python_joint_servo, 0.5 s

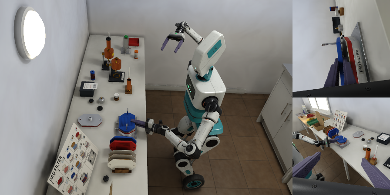R joints 92 131 -54 109 -24 91 -30, 228 -407 390, 55 67 -50, 62 -73 -28, 128. L joints 51 47 -90 110 -47 -38 22, 563 63 66, 85 -51 -12, -13 2 -99, 12. Torso joints 312. Base. Camera 755 1380 1553, -15 -72 -68, -99 14 7
right.servo_j([1.606, 2.280, -0.948, 1.907, -0.414, 1.593, -0.525])
right.gripper.move(0.128)
left.servo_j([0.892, 0.820, -1.578, 1.922, -0.817, -0.664, 0.380])
left.gripper.move(0.012)
torso.move(0.312)
base.move(0.000, 0.000, 0.000)

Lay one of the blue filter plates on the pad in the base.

left.servo_j([0.894, 0.821, -1.578, 1.925, -0.813, -0.664, 0.378])
left.gripper.move(0.027)
